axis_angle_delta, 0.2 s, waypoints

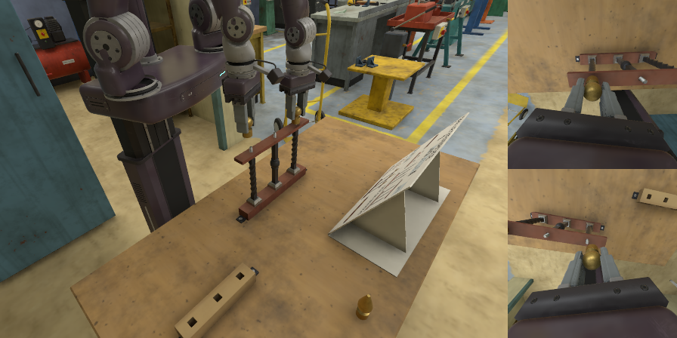R 306 -102 305, 1 -1 -100, 1 -100 1, 31. L 376 100 253, 0 0 -100, -53 -85 1, 31. Base. Camera 588 -657 629, -35 72 -60, 91 40 -5

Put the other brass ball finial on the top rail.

right position: 0.3 1.2 0.5; rotation: 0.15 0.02 0.99 3.9; gripper: 0.0
left position: 0.0 0.0 0.0; rotation: 0.99 -0.04 -0.17 0.4; gripper: 2.1
base: 0.0 0.0 0.0
